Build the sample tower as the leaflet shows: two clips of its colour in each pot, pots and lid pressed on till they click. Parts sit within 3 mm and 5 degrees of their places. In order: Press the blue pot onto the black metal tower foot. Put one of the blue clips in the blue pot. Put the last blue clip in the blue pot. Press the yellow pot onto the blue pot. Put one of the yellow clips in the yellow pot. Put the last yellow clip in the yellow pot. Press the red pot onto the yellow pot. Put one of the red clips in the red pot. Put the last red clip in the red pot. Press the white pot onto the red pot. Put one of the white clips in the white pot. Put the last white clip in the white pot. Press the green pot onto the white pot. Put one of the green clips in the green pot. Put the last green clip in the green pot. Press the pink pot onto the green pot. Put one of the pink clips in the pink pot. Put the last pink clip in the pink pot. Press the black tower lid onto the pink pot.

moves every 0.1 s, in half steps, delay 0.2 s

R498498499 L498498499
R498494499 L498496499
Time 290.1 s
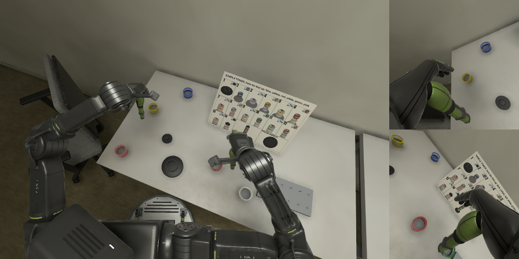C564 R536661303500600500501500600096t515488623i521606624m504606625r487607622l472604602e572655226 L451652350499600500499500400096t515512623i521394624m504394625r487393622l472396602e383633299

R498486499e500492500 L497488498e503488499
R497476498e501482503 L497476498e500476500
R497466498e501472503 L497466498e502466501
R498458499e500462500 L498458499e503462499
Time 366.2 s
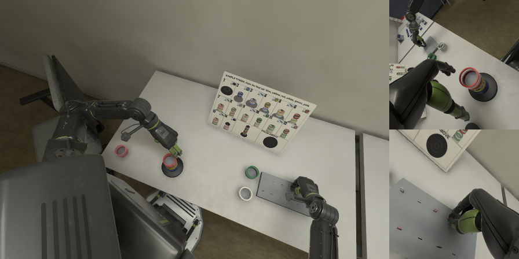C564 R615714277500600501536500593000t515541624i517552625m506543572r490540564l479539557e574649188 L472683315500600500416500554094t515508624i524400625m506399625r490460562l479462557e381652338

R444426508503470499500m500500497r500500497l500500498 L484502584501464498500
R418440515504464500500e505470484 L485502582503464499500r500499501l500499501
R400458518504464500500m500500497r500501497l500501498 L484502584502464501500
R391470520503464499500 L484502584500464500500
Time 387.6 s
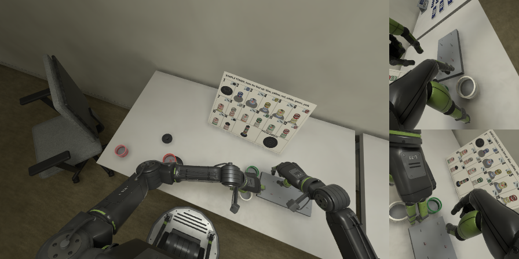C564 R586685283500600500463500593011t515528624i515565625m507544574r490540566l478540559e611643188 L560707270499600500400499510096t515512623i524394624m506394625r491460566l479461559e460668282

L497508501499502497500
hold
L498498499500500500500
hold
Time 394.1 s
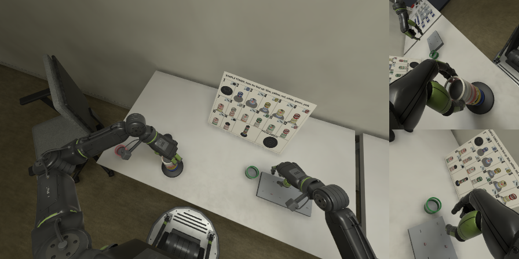C564 R586687283499600500469500595017t515524624i515569625m507544574r490540566l478540559e611644188 L474685302500600500410500544052t516487624i524420625m507420625r490457556l478458551e386646285

R502538508501538498500 L497474498500494500500t500518500i499482500m500482500r500503503l500501501
R500538507501538498500 L493458500500486500500t500520500i499480500m500481500r500502506l500502505
R501538506498538499500 L485450509500476500500t499514500i499489500r500501505l500501504
R501538506498538499500 L473452521500468500500t499504500i500497500r500500503l500501503
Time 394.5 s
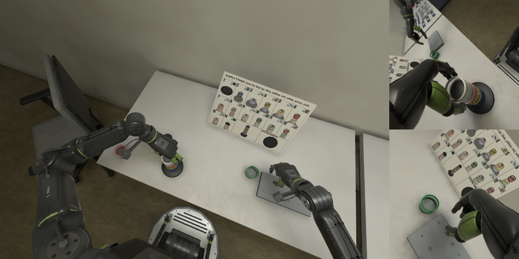C564 R587696286500600500496500600018t515524624i515570626m507544574r490540566l478540559e609649188 L474682303500600500409500541078t516500625i524406626m507407626r490459558l478459552e385644285

R501538506500538500500 L459466531500464500500m500499500r500500502l501502503
R500538504500536500500 L452482541501462498500t500499500r500500502l501501503
R499538502499530497500 L448496543501462498500r500500502
R500534500501520498500 L449504541500464500500r500500502l500500502
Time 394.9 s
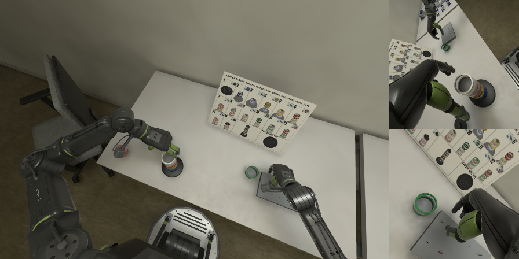C564 R587704287499600500521500598018t515524624i515570626m507544574r490540566l478540559e606654190 L469674307500600500402500521094t515508624i523399626m507399625r490459562l478461556e380640282

R501520498 L450508542500464500500r500500502
R499504497500502500500 L450512542500464500500l500500501
L450516542502464501500r500500501
L452518541502464501500
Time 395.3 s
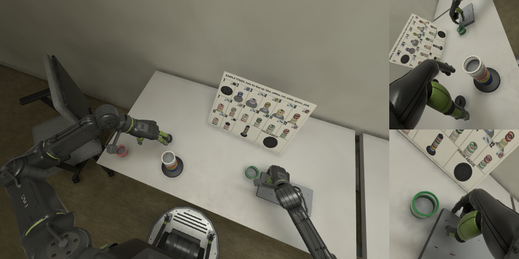C564 R587711288500600500536500593018t515524624i515570626m507544574r490540566l478540559e603660191 L458675317500600500400500492094t515507624i524399626m507399625r490459565l479462559e372636275

L453518539500464500500
L453520539500464500500
L453522542502462501500
R501498498 L455522538502464501500
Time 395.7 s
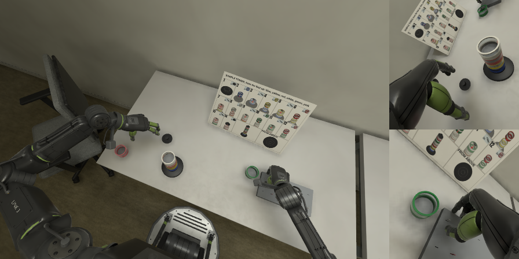C564 R587711288500600500537500593018t515524624i515570626m507544574r490540566l478540559e603660192 L446680328500600500408500462094t515508624i524399626m507399625r490459566l479461559e367632269

L463518529500472500500
L473512521500480500500
L486504510502488501500
hold
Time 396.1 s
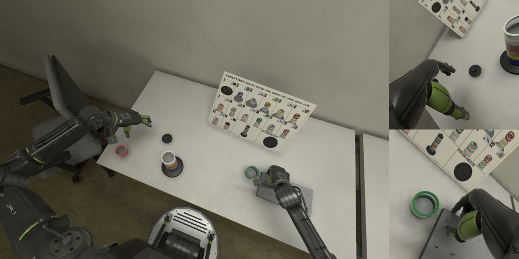C564 R587711288500600500537500593018t515524624i515570626m507544574r490540566l478540559e603660192 L438684335500600500418500442094t515508624i524399626m507399625r490459566l479461559e366631267

hold
L499496497
hold
hold
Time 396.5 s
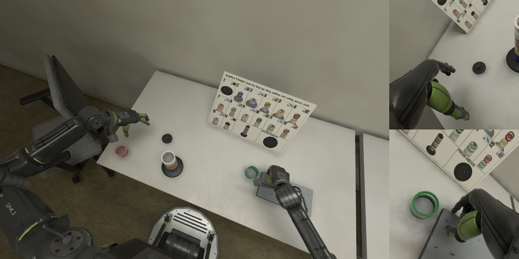C564 R587711288500600500537500593018t515524624i515570626m507544574r490540566l478540559e603660192 L436685337500600500421500438094t515508624i524399626m507399625r490459566l479461559e365631267

R502498497 L501498498
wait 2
R500500500
R500504500
R498510499t500505500i499495500
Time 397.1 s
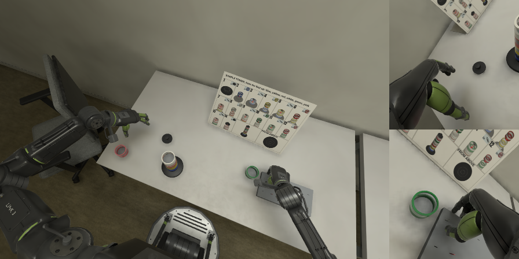C564 R587711288500600500537500593018t515524624i515570626m507544574r490540566l478540559e603660192 L436685337500600500421500438094t515508624i524399626m507399625r490459566l479461559e365631267

R499514497
R499512497i500494500
Rt500503500
Rt500501500i500496499
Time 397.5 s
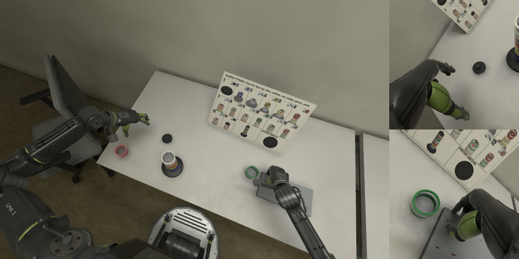C564 R587713288500600500537500593013t515527624i515567626m507544574r490540566l478540559e603661191 L436685337500600500421500438094t515508624i524399626m507399625r490459566l479461559e365631267

Rt501506499i501493498m500500498r500500498l501500499
Rt500503500i501495500m499500500r499500500l501500500
Rt500503501i500498501
Rt500502501i500498501m500500501r500500501
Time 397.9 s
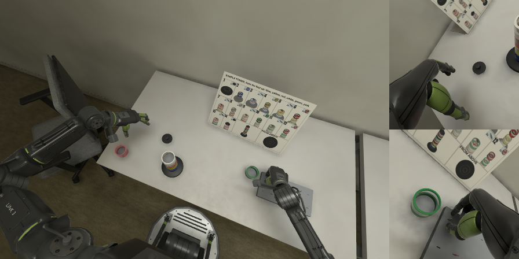C564 R587714288500600500537500593005t515532624i516559624m507544573r490540565l479540559e602661191 L436685337500600500421500438094t515508624i524399626m507399625r490459566l479461559e365631267

Rt500504500i500496500
R501500498t500506500i501495500
Rt500505500i501495500
Rt500505500i501495500
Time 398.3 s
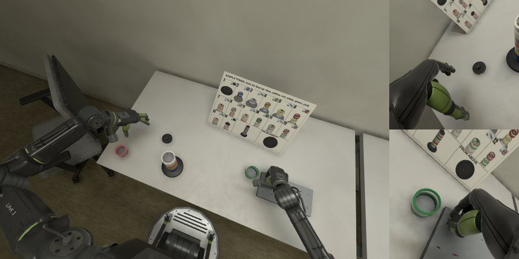C564 R587714288500600500537500593001t515534625i516557626m506544574r490540566l479539559e602661191 L436685337500600500421500438094t515508624i524399626m507399625r490459566l479461559e365631267

R499494497t499505500
R499480497t500504498i500495498
R496460500500496500500t501508497i501491497m500500498r500500498l500500498
R480436502503486499500t501511495i502488495m500500497r500500497
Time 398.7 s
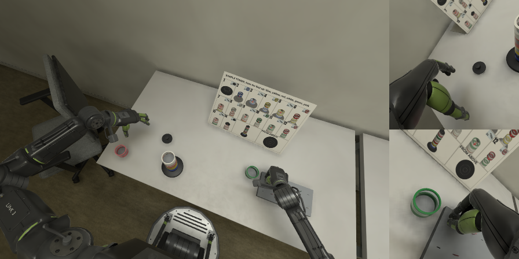C564 R587714288500600500536500593000t515539625i517553626m506544574r490540566l479539559e602661191 L436685337500600500421500438094t515508624i524399626m507399625r490459566l479461559e365631267

R462422505504476498500m500500497r500500497l500500497
R434428508503470499500t501511496m500500497r500500497
R411444511503466499500t502511496m500500497r500500497l501501498
R401456512504466500500m500500497r500500497l501501498e491504546
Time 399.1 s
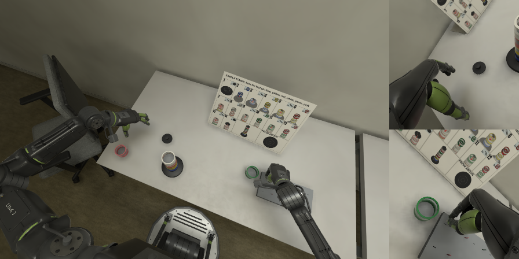C564 R581699289501600502524498597000t515540624i517551625m506544571r490540563l479540557e605657194 L436685337500600500421500438094t515508624i524399626m507399625r490459566l479461559e365631267

R398458513504468500500
R399458515504468500500m500500497r500500497l500500498
R400460514504468500500
R398460513505468503500m500500497r500501498l500500498
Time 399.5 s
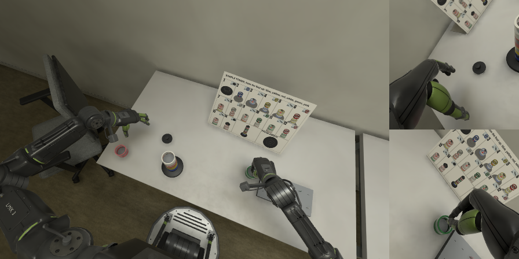C564 R562691292501600505502495600000t515540624i517551625m506544568r490540560l479540554e603658202 L436685337500600500421500438094t515508624i524399626m507399625r490459566l479461559e365631267

R398458513505468503500
R401460512503468502500
R400460514503468502500m500501498r499501499l500501499
R400460514505468503500
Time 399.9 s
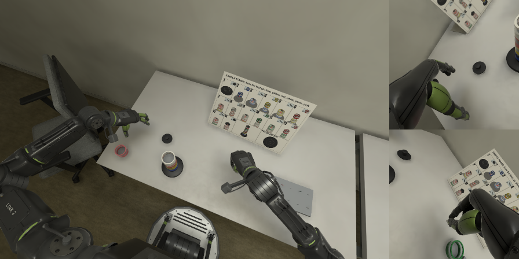C564 R537681296498600508475492597000t515540624i517551625m506544564r491541558l479540552e595661220 L436685337500600500421500438094t515508624i524399626m507399625r490459566l479461559e365631267

R400460514505468503500
R401464512505468503500r500501499
R398466513505468503500
R397470514505468503500
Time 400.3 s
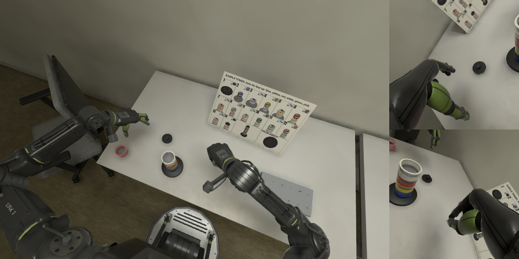C564 R517674300495599510455489589000t515540624i517551625m506545563r490542557l478541551e587660232 L436685337500600500421500438094t515508624i524399626m507399625r490459566l479461559e365631267

R396476513504468505500
R395482515504468505500
R397486514504468505500
R415492511502474504500
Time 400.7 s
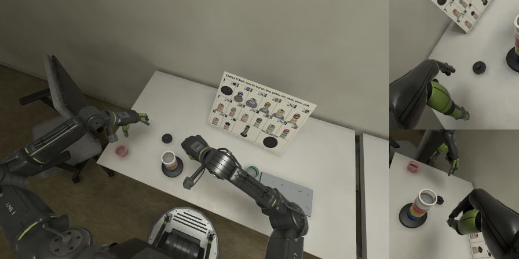C564 R491668304490599511433486573000t515540624i517551625m506545563r490542556l478541551e569657249 L436685337500600500421500438094t515508624i524399626m507399625r490459566l479461559e365631267

R439496507502482504500
R470498503503490502500
R492498498
hold
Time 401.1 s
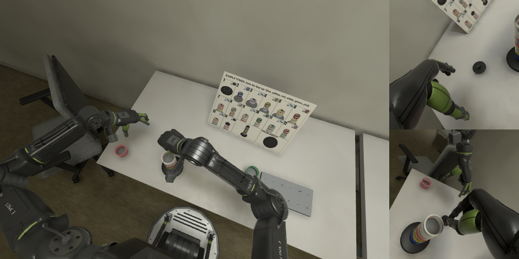C564 R474666307487599510422484560000t515540624i517551625m506545563r490542556l478541551e560655254 L435685337500600500421500438094t515508624i524399626m507399625r490459566l479461559e365631267

hold
hold
hold
R501528487
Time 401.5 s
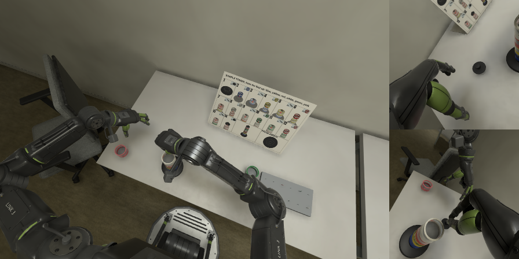C564 R473666307486598511421483559000t515540624i517551625m506545563r490542556l478541551e559655255 L436685337500600500421500438094t515508624i524399626m507399625r490459566l479461559e365631267

R501558475
R502566478
R501560487t502508497i501492497
R501536494t501503499i501497499
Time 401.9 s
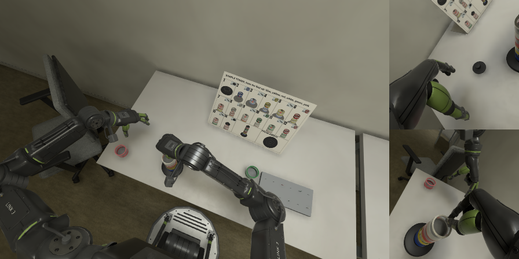C564 R473677304486598511421483559000t515540624i517551625m506545563r490542556l478541551e561661250 L436685337500600500421500438094t515508624i524399626m507399625r490459566l479461559e365631267

R501508498t500499500i500501500
R501496498t500497500i500503500
R501488498t500495500i499505500
R502468497500504500500e502480513
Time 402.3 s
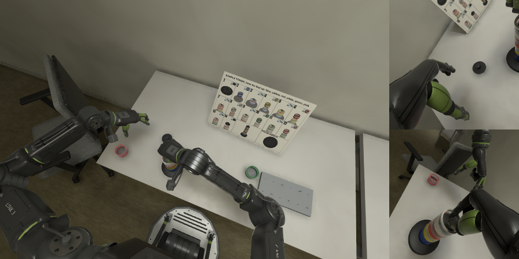C564 R473681303486598511421483559000t515539624i517553625m506545563r490542556l478541551e561664248 L435685337500600500421500438094t515508624i524399626m507399625r490459566l479461559e365631267

R507446493498506499500t500495500i499507500m500499503r500499502l500499501
R523426481498512499500t500494500i499509500m500499504r500499504l501497503
R542416467498518499500t500494500m500497506l500498505
R560420457499520497500m500500506r500499506
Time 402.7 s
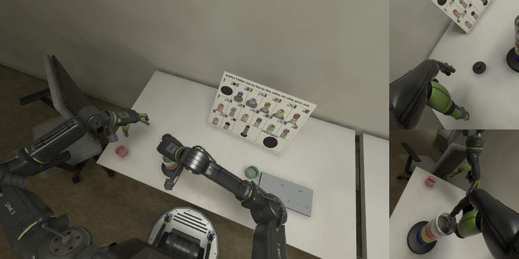C564 R475671302487599511424483563005t515532624i516561625m507544565r490541558l478540553e563659251 L435685337500600500421500438094t515508624i524399626m507399625r490459566l479461559e365631267

R569430449498520496500m500500505l500500502
R573434446497522498500m500501504r500499505l501500502
R573436446497522498500r500500502
R576438448497520498500m500500502r500500502l501500502
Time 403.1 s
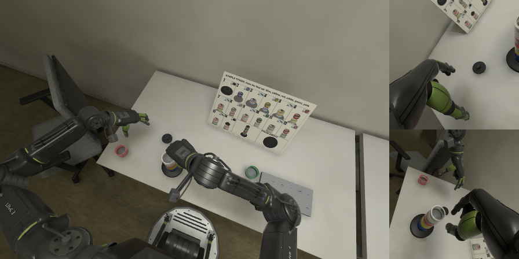C564 R489655292490599512435485575010t515529624i515565625m507543572r490540564l478539557e572652250 L436685337500600500421500438094t515508624i524399626m507399625r490459566l479461559e365631267

R578440449497520498500l500500502
R584446451498520496500
R592456453496520495500e571448464
R598468459495520497500e580456446
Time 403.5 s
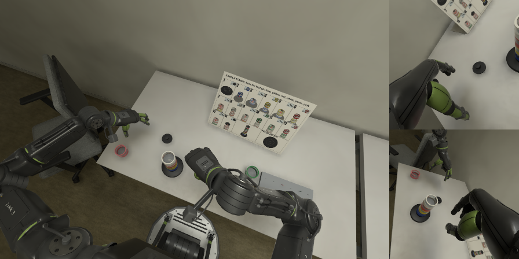C564 R506642281493599512448486584010t515528624i515565625m507543573r490540566l479539559e582645247 L436685337500600500421500438094t515508624i524399626m507399625r490459566l479461559e365631267

R602480464496520500500e574478430
R607494472496520500500
R610506478497520498500
R608518484497520498500
